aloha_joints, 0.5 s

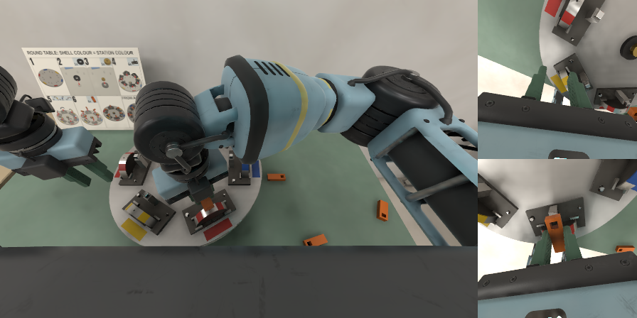R joints 116 0 -84 109 -87 96 -101, 322 78 983, 0 0 -100, 50 -87 0, 21. L joints 124 74 -86 135 100 -97 -104, 352 312 1008, 1 0 -100, 26 -97 0, 36. Torso joints 418. Base. Head 0 54. Camera 181 0 1315, 59 0 -81, 0 -100 0
[2.172, 1.297, -1.495, 2.349, 1.753, -1.696, -1.814, 0.33, 2.030, -0.006, -1.458, 1.897, -1.524, 1.678, -1.757, 0.19, 0.418, 0.000, 0.000, 0.000, -0.002, 0.944]

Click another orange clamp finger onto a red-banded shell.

[2.172, 1.298, -1.495, 2.349, 1.753, -1.695, -1.814, 0.33, 2.018, -0.007, -1.468, 1.893, -1.533, 1.668, -1.762, 0.00, 0.418, 0.000, 0.000, 0.000, -0.001, 0.944]
